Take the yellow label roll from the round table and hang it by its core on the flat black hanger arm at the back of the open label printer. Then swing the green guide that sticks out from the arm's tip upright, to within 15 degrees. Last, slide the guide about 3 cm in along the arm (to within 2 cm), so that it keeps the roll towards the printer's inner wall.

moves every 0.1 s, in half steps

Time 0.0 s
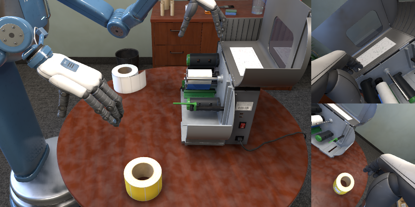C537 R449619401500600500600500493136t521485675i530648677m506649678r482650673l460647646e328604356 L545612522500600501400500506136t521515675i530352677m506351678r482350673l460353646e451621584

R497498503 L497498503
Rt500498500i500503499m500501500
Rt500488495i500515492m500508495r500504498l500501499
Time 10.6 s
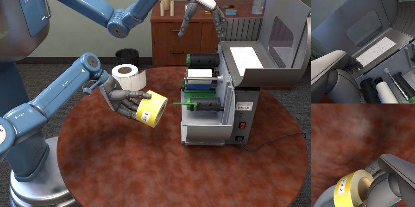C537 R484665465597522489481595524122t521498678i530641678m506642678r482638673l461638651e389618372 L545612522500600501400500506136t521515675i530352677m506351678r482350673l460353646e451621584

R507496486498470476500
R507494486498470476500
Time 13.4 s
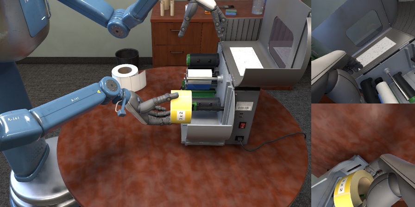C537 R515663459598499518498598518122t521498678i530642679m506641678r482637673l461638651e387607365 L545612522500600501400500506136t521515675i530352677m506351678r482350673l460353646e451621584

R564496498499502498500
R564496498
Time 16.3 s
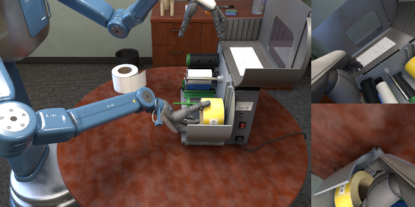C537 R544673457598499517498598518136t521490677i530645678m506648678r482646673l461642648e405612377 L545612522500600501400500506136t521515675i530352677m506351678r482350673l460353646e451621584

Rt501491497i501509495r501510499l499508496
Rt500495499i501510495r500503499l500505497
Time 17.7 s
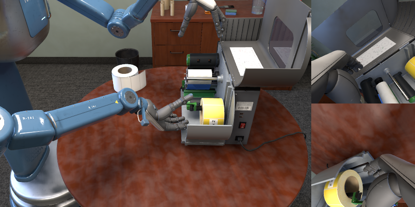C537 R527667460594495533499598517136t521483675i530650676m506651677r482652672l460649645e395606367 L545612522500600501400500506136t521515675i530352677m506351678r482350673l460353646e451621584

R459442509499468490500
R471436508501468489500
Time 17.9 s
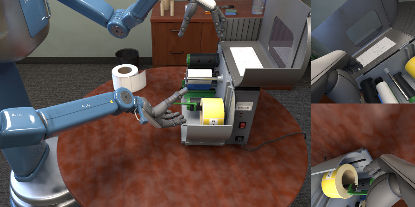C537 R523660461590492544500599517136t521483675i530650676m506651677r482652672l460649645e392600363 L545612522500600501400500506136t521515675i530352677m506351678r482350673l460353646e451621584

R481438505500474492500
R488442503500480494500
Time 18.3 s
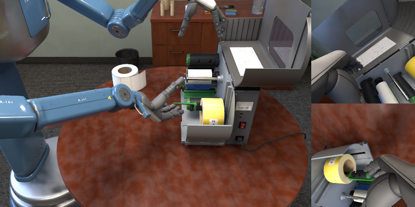C537 R520650462583489555501598517136t521483675i530650676m506651677r482652672l460649645e392586358 L545612522500600501400500506136t521515675i530352677m506351678r482350673l460353646e451621584

R499484502
hold
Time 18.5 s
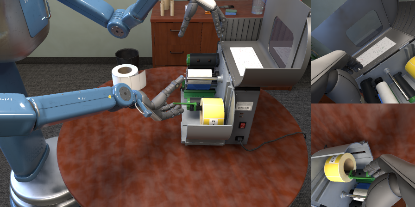C537 R520650462583489555501598517136t521483675i530650676m506651677r482652672l460649645e393584358 L545612522500600501400500506136t521515675i530352677m506351678r482350673l460353646e451621584

hold
R499498502
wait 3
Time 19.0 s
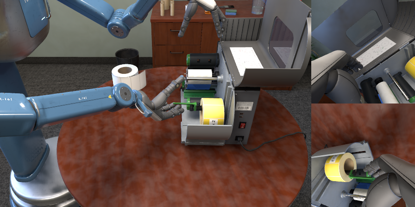C537 R520649462582489555501598517136t521483675i530650676m506651677r482652672l460649645e393584358 L545612522500600501400500506136t521515675i530352677m506351678r482350673l460353646e451621584

R497498503
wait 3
R499492504
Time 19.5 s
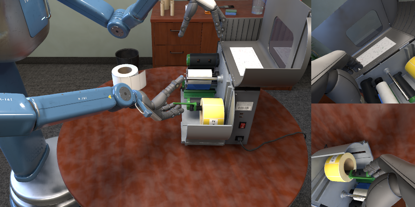C537 R520649462583489555501598517136t521483675i530650676m506651677r482652672l460649645e393584358 L545612522500600501400500506136t521515675i530352677m506351678r482350673l460353646e451621584

R499484504
R500470506
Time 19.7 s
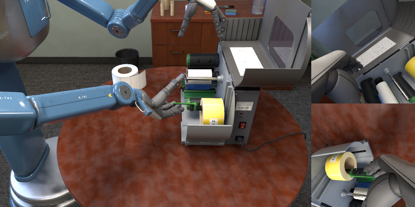C537 R520647463583489555501598518136t521483675i530650676m506651677r482652672l460649645e393583357 L545612522500600501400500506136t521515675i530352677m506351678r482350673l460353646e451621584

R500460506e508478498
R502450506e510470497
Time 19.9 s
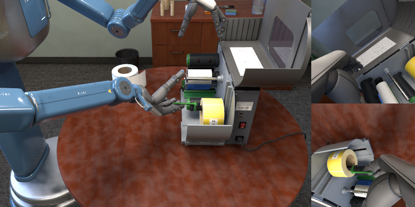C537 R521643463583489555501598517136t521483675i530651676m506651677r482652672l460649645e393581357 L545612522500600501400500506136t521515675i530352677m506351678r482350673l460353646e451621584

R505446503e512462497
R513444503499498498500e519460501
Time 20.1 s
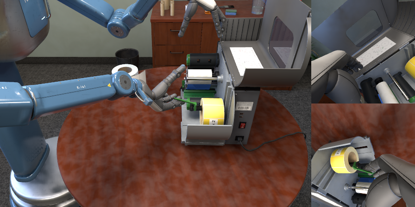C537 R521637463582489556501598517136t521483675i530651676m506651677r482652672l460649645e394577356 L545612522500600501400500506136t521515675i530352677m506351678r482350673l460353646e451621584

R521448503e524462504
R529458501e529466509
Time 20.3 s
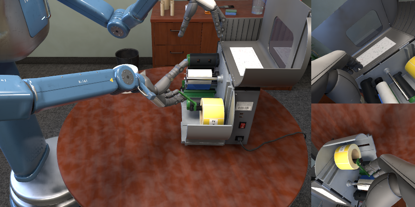C537 R524632463582489556502598517136t521483675i530651676m506651677r482652672l460649645e395573356 L545612522500600501400500506136t521515675i530352677m506351678r482350673l460353646e451621584

R535468499e535470514
R535482499e535478516
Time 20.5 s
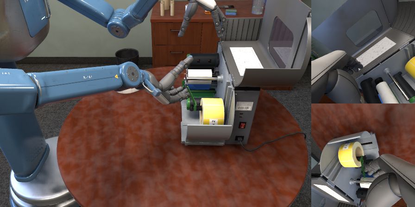C537 R528629463582489556502598518136t521483675i530651676m506651677r482652672l460649645e398569357 L545612522500600501400500506136t521515675i530352677m506351678r482350673l460353646e451621584

R533496500i500499500e533490516
R527504499i500499500e531494517
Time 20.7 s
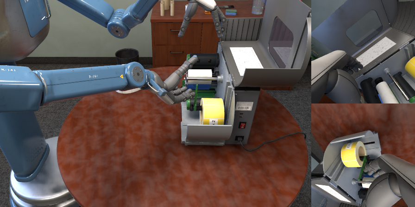C537 R532630463582489556502598518136t521483675i530650676m506651677r482652672l460649645e401568358 L545612522500600501400500506136t521515675i530352677m506351678r482350673l460353646e451621584

R523504500
R521502501i501501500
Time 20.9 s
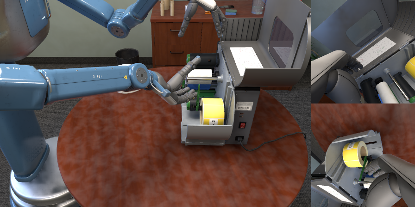C537 R534630462582489556502598518136t521483675i529649676m506651677r482652672l460649645e403567359 L545612522500600501400500506136t521515675i530352677m506351678r482350673l460353646e451621584

R523502500
R520500499
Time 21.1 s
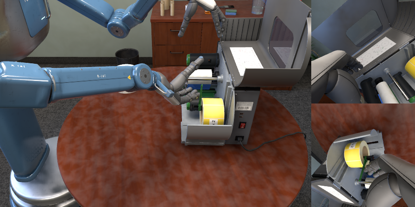C537 R537630462582488556502598518136t521483675i529649677m506651677r482652672l460649645e405566361 L544612522500600501400500506136t521515675i530352677m506351678r482350673l460353646e450621584

R518500499i501501500
R511500501
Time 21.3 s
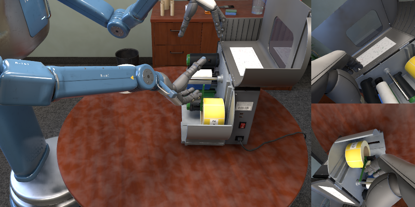C537 R539631462582489556501598518136t521483675i528649677m506651677r482652672l460649645e407565362 L545612523500600501400500506136t521515675i530352677m506351678r482350673l460353646e450621584

R508498500i503502499
Ri503502499
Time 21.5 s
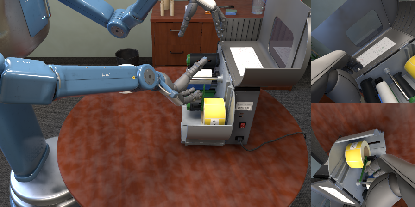C537 R539631462582489556501598518136t521483675i528648677m506651677r482652672l460649645e408564362 L544612522500600501400500506136t521515675i530352677m506351678r482350673l460353646e450621584

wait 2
Ri504505498
R500494500i505507497
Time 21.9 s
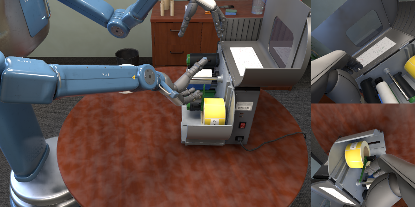C537 R539631462582489556500598518136t521483675i528647677m506651677r482652672l460649645e408564362 L545612522500600501400500506136t521515675i530352677m506351678r482350673l460353646e450621584

R490492501t500496498i505510494m500504498r500503498l500504498
R475490500t500492496i505515490m500507496r500507496l500507495
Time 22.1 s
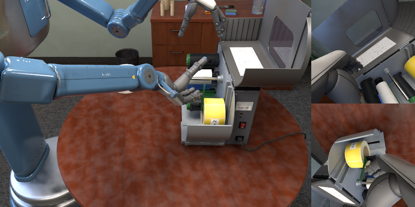C537 R539630462582489556501598518136t522482674i530651676m506652677r482652671l460650644e407564362 L545612522500600501400500506136t521515675i530352677m506351678r482350673l460353646e451621584

R452488500t500488493i504520486m500510493r500510494l500509494
R430482502t498489493i501520485m500511493r500509493l500510493
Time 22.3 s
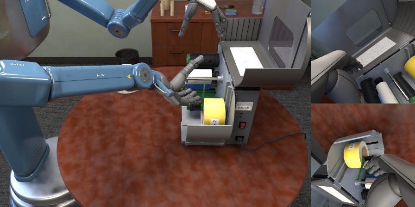C537 R534630462582489556501598517136t522475671i533663667m506658673r482659668l461653642e403566360 L545612522500600501400500506136t521515675i530352677m506351678r482350673l460353646e451621584

R412476503t498490493i497508494m500511492r500508493
R402474505t497490494i496502498m500511492r500511491l499510491 L497496503
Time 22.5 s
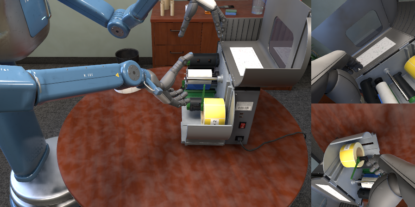C537 R525628461582489556501599517136t520468666i533673660m506665668r482664663l461660637e396567356 L545612522500600501400500506136t521515675i530352677m506351678r482350673l460353646e451621584

R408476506t499489492i497502497m500511490r500513490l498512489
R423480506t502490491i499507494m500511490r500512489l497512487
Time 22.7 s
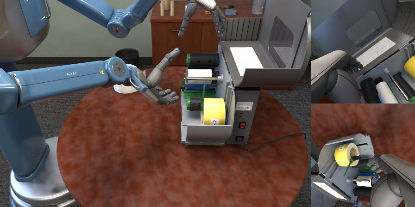C537 R518626461582490556501599517136t519463663i530672660m506670664r482670659l460665632e388568353 L544611522500600501400500506136t521515675i530352677m506351678r482350673l460353646e451621584

R443484505t503490490i500510490m500510489r500511489l497510489
R464488505t502491492i500510490m500510490r501508491l497509489
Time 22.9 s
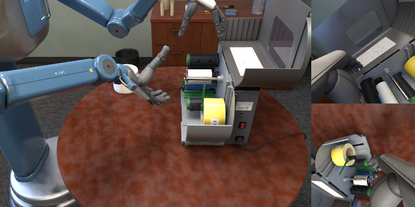C537 R510624462582490556501599517136t520456657i530677656m506677657r482678651l458673624e384568351 L544611522500600501400500506136t521515675i530352677m506351678r482350673l460353646e451621584

R483494505t500493494i500506493m500506493r500507493 L499498502
hold
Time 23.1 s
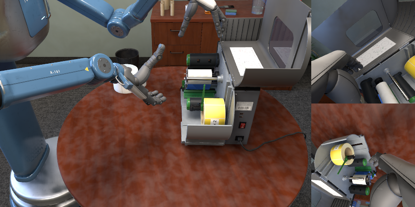C537 R507623462582489556502599517136t521449651i530684648m506685649r482684644l456679616e382568350 L545612522500600501400500506136t521515675i530352677m506351678r482350673l460353646e451621584

hold
R499498502500500500500
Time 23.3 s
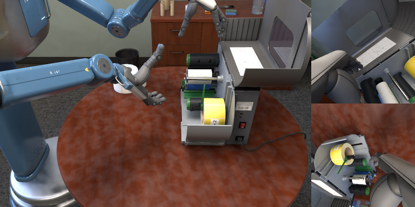C537 R507623462582489556502599517136t521448649i530685647m506685648r482686643l456680615e382568350 L545612522500600501400500506136t521515675i530352677m506351678r482350673l460353646e451621584

hold
hold
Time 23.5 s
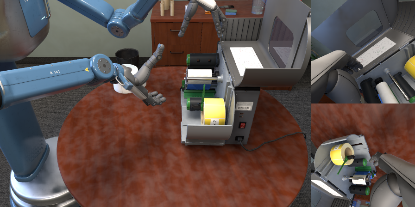C537 R507623462582489556502599517136t521447649i530685647m506685648r482686643l455680615e382568350 L545612522500600501400500506136t521515675i530352677m506351678r482350673l460353646e451621584

R497498503
hold
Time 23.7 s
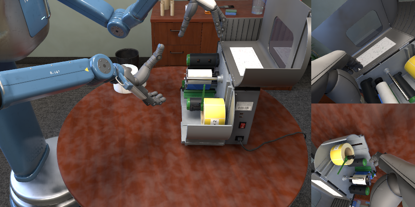C537 R507623462582489556502599517136t521447649i530685647m506685648r482686643l455680615e382568350 L545612522500600501400500506136t521515675i530352677m506351678r482350673l460353646e451621584

hold
hold
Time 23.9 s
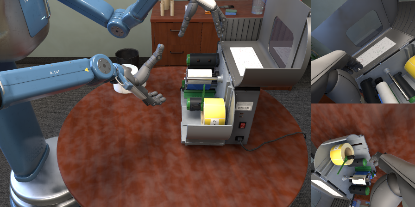C537 R507623462582489556502599517136t521447649i530685647m506685648r482686643l455680615e382568350 L545612522500600501400500506136t521515675i530352677m506351678r482350673l460353646e451621584

done
